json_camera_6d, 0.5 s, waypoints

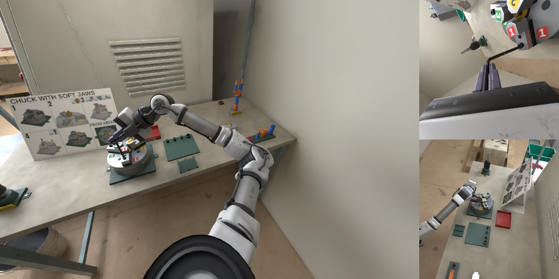R -339 2 497, -83 53 17, 52 64 56, 5. Base. Camera 547, 0 -74 -67
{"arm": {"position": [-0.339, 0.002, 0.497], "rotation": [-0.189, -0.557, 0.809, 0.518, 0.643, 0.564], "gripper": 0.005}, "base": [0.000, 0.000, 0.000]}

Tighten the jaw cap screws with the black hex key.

{"arm": {"position": [-0.340, 0.005, 0.501], "rotation": [-0.180, -0.564, 0.806, 0.518, 0.642, 0.565], "gripper": 0.000}, "base": [0.001, 0.001, -0.001]}
